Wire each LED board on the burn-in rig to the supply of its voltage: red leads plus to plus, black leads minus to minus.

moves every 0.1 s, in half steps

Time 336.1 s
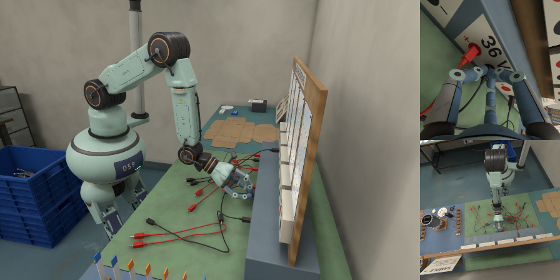C523 R531627422583548472494457410005t500486646i502501641m488509646e465511445

R498496499499516502500t500496500i505503501m496502500
R495490502501530503500t500491500i514508504m491504500
R492484505501536503500t500491500i514508505m494502501
R491482507501538503500t500494500i512506504
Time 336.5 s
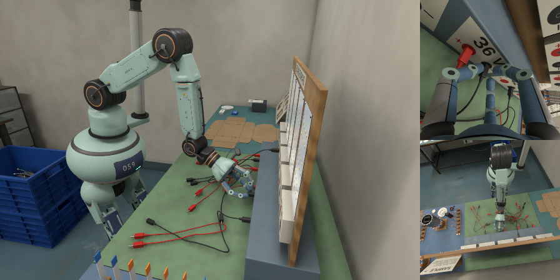C523 R529625422576549458479458412023t500478646i512507644m482512646e467508452

R489480507501538503500i507504503
R486480510501538503500t500504500i501500501m502497500
R482482514501540503500i499499501
R480484518503538503500
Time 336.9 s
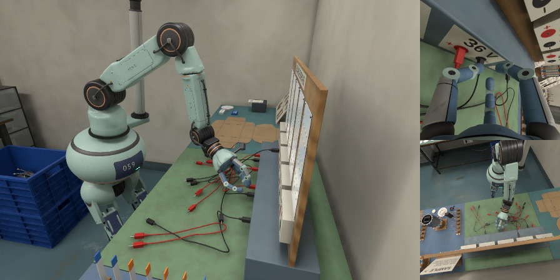C523 R525621424558551437453458422024t500480646i517510646m482510647e468504463

R477488521503538503500i497498499m504498499
R476492523501538503500t500506497i490495495m510494495
R477496528501538503500t500502500i497499499m503499499
R476500529503540503500t500505498i494497497m506497497
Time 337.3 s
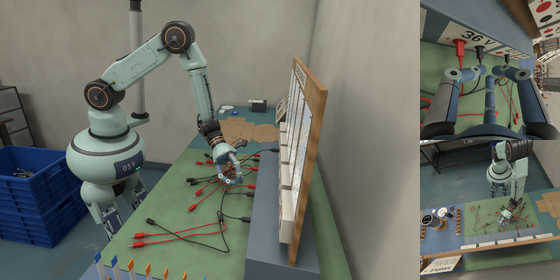C523 R519619429538554425434459438013t500483645i511507644m488506644e469502472

R479500528504538501500t500496502i505503503m495503503
R479502528502538501500t500497502
R477504528502538501500t500497502
R479506528504538501500
